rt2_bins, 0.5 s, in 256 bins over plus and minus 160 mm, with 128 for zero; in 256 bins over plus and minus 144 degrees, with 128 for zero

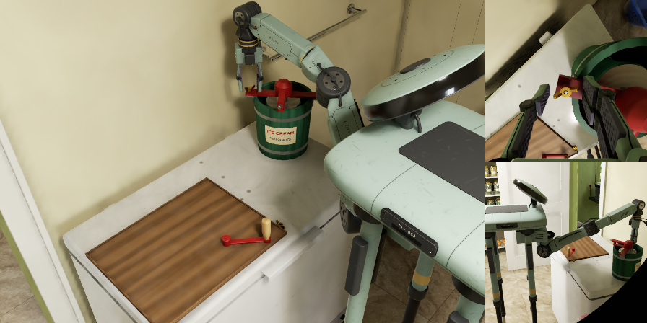R 842 -95 242, 0 0 -100, -53 -85 0, 49. Base. Camera -339 749 1067, 65 -44 -62, -59 -81 -4

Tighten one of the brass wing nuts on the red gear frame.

0 128 128 129 128 128 184 236 128 128 128
